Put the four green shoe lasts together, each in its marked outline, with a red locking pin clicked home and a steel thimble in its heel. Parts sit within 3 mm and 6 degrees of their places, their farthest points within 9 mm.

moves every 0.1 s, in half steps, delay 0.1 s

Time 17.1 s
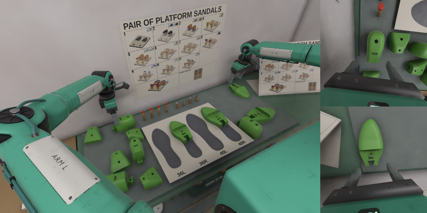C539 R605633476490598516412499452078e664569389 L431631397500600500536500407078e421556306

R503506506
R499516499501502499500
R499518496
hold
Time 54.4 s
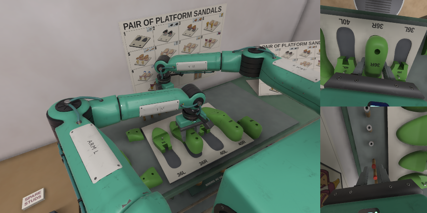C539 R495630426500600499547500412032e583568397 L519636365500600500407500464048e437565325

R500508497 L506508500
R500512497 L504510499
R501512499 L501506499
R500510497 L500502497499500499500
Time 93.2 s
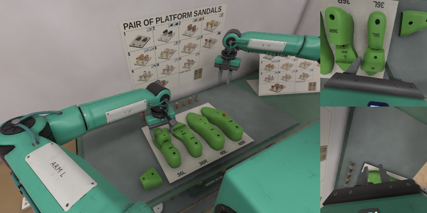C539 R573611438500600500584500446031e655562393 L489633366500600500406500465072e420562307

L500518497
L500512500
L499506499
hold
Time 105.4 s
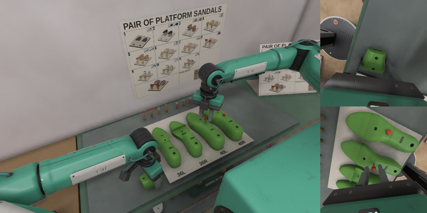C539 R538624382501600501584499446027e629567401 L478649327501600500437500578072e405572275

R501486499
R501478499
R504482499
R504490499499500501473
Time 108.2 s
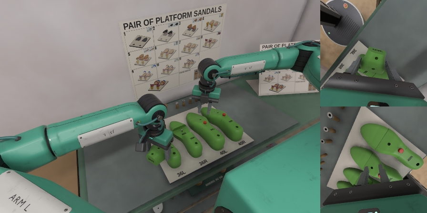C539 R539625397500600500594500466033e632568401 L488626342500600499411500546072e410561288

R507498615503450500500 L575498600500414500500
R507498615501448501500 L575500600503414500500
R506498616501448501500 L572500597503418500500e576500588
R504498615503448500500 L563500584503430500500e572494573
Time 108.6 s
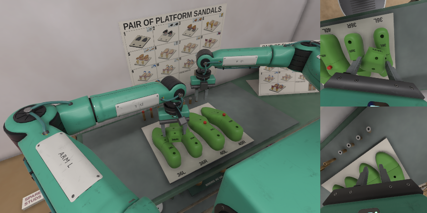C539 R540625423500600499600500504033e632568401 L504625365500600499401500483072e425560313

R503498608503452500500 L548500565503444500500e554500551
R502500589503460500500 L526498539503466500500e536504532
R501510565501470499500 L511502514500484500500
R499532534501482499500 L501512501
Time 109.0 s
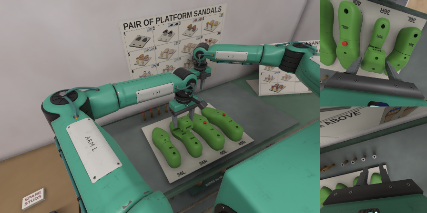C539 R542626445499600499593501536033e626569401 L513626377500600500413500450072e437559325

R498550513503492500500 L499518499
R499548501 L499512499
R500532497
R500516494
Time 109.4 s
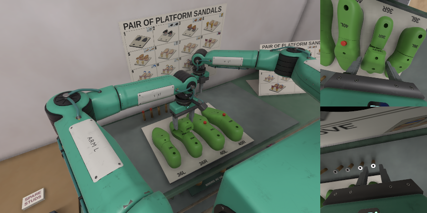C539 R541635448500600500591500542033e623573402 L513629378500600500414500449072e438561326

hold
hold
R499498499
hold
hold
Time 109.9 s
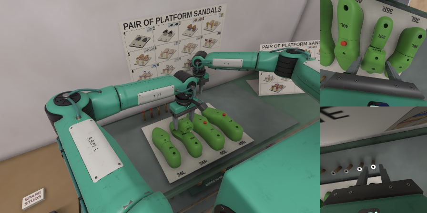C539 R541637448500600500591500542033e623574402 L513629378500600500414500449072e438561326

R499496496 L497498497
L496498496
hold
hold
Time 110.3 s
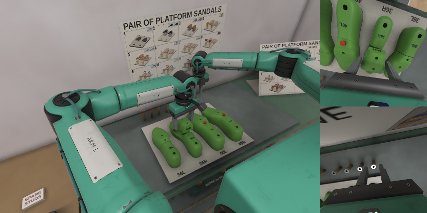C539 R541637448500600500591500542033e623574402 L513629377500600500414500449072e438561325

hold
R499502499 L499504499
R499506499 L499510499501502501500
R500510497 L499514499
R500512497 L500518497
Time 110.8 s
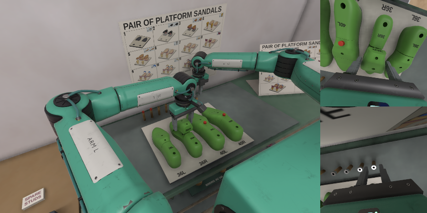C539 R541638448499600500591500542033e622575402 L512630378499600500413499450072e438561326

R500510497 L500522494
R500506497 L500522494
L502518496
L500516497
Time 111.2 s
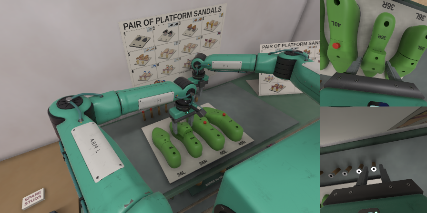C539 R541640448500600500591500542033e622576402 L513636377499600500413499450072e438564326

L500512497
L499508499
hold
hold
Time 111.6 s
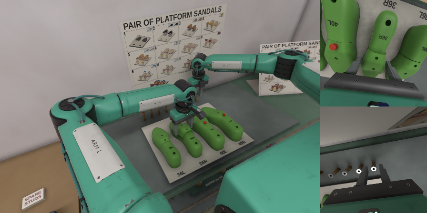C539 R541640448499600500591500542033e622576402 L513638377499600500413499450072e438565326

R499498499500500500467 L499510499
L499516499
L499518499
L499518499
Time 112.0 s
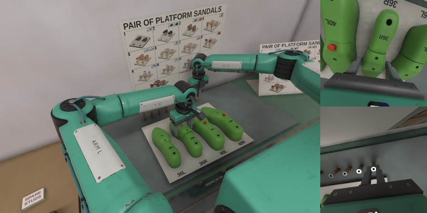C539 R541640448499600500591500542014e622576402 L513639377499600500413499450072e438566326

L500518497
L500518497
L499520499
L499518499499500499500
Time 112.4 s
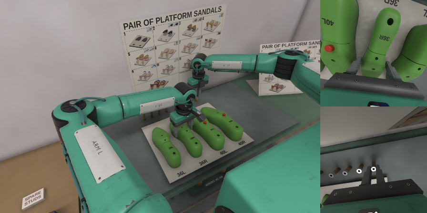C539 R541640448499600500591500542014e622576402 L513641377499600501413500450072e438567326

L499510499
L499504499
L500502497
hold
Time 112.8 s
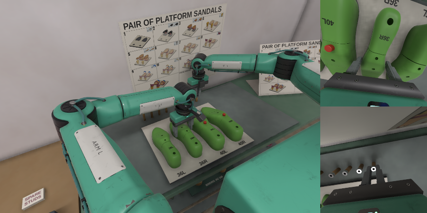C539 R541640448499600500591500542014e622576402 L513641377499600501413500450072e438567326

hold
R500484497 L499502499500500500516
R500468497
R502444496
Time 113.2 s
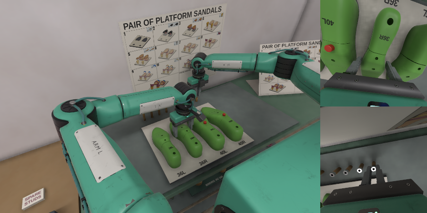C539 R541638448499600500591500542014e622576402 L513641377499600501413500450084e438567326

R503426489 L500496497
R511416468 L502484496
R520422445e533460497 L499470496500502500500
R532442420 L491452503500508500500
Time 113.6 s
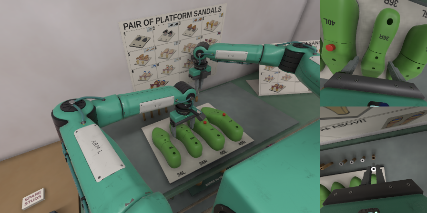C539 R543623444499600501591500542014e626569401 L513639377499600500413500450088e438567326

R539466399 L483438511500516500460
R544486389 L465448522500534500460
R544494387497500500500 L450466534500552500460
R543500385 L431484546500568500500
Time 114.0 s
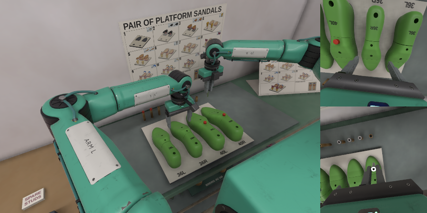C539 R552616422499600501591500542014e640565399 L507628381499600500405499468088e436561324

R543502385e551498482 L419494555500580500500
R544500384e550494480 L415500556500586500460
R545498385 L412498556500588500500
R544498387 L412498559500588500500
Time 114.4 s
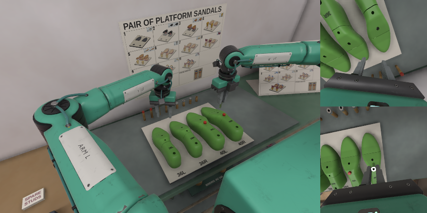C539 R561616398499600501591500542014e653564394 L490627393500600500404500528036e433563321

R541500392 L416500557503588500500
R535500409 L419500555503584500500
R526500431 L425498549501576501500
R514504459 L442498538501560501500
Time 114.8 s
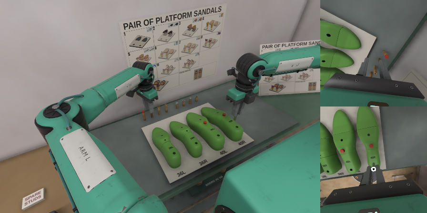C539 R570616377500600501591500542014e661565390 L471627406500600500439500579031e433565321

R505508482 L461500526500542500500
R500514494e499504501 L478506512500524500500
R500520497e499506501 L493510504501510501500
R500514497e500502500 L499518499
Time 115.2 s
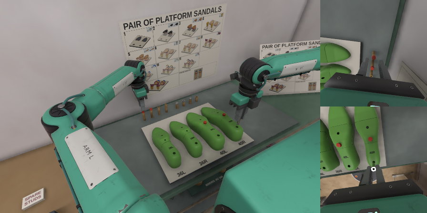C539 R571619374500600500591500542014e662565390 L463628411500600500463500593031e434567323

Re499502501 L500522497e507510504
L500514497500500500500
hold
hold
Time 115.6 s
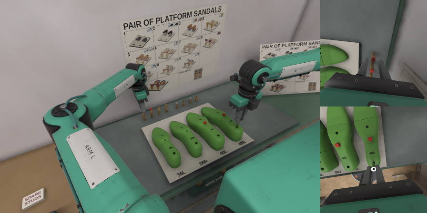C539 R571620374500600500591500542014e663566390 L463631412500600500464500593031e435567323

hold
R500502497 L500504497
R500504497 L500508497
R500504497503500500500 L500512497
R499504499 L500512497
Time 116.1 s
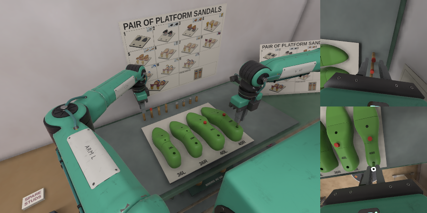C539 R571621374500600500591500542014e663566390 L464633412500600500464500593031e435568323

R499506499500500500500 L500510497
R500506497 L501506499
R500504497
R500506497
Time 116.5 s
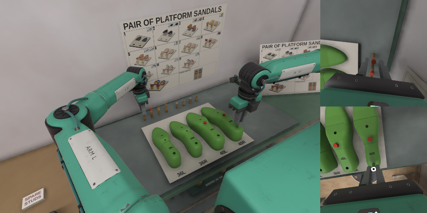C539 R571622374500600501591500542014e663567390 L464635412500600500464500593031e435569324

hold
hold
R502506496500528500500 L497498497
R502506496500556500500 L497498497500500500469
R502506496500566500500
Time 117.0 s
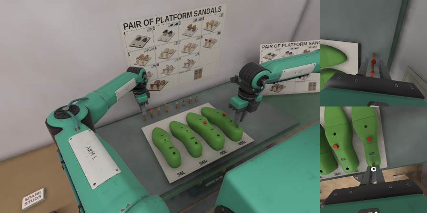C539 R571622374500600501594500534014e663567390 L464635411500600500464500593031e435570324

R502504496500556500500e499500501
R502502496499510499500
R502502496499462499500
R500504497500440500500
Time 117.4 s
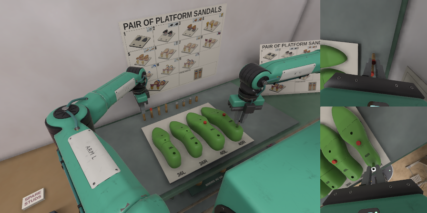C539 R571623374500600502600500503014e663567390 L463635412500600500464500593012e435569324

R500504497500440500500
R500504497499460499500
hold
hold
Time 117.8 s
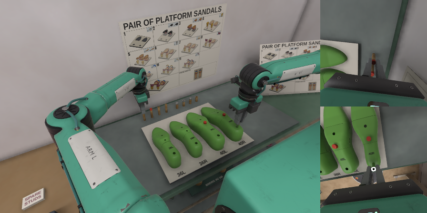C539 R571623374500600501591500541014e663568390 L464635411500600500464500593012e435569324

hold
R500500497500500500515
hold
hold
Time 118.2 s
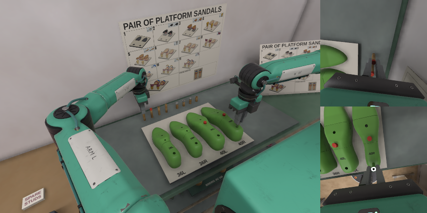C539 R571623374500600501591499542024e663568390 L464635411500600500464500593012e435569324

R500496497
R500486497e500486500
R499478499e499486501
R499482499e499496501
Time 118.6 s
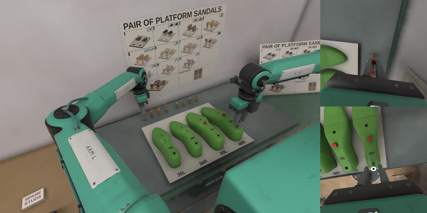C539 R571622373500600501591500542029e663567390 L464635412500600500464500593012e435569324

R499494499497500500471e500496500
Re500498500
R499498499
hold
